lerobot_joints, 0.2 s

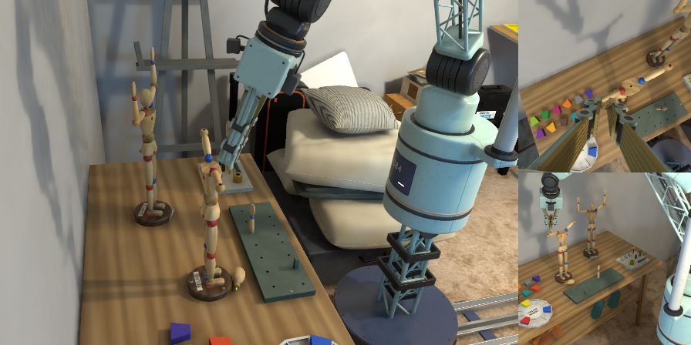R joints -29 31 99 -23 40 80, 796 322 447, 30 -13 -95, -56 -83 -6, 14. Torso joints 229. Camera 1000 1130 889, -27 -82 -50, -96 28 7
{"j1.pos": -28.8, "j2.pos": 30.6, "j3.pos": 99.3, "j4.pos": -23.3, "j5.pos": 40.5, "j6.pos": 79.9, "grip.pos": 8, "t1.pos": 229.3}

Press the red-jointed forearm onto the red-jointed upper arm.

{"j1.pos": -30.6, "j2.pos": 33.0, "j3.pos": 94.6, "j4.pos": -27.3, "j5.pos": 47.0, "j6.pos": 90.6, "grip.pos": 0, "t1.pos": 229.2}
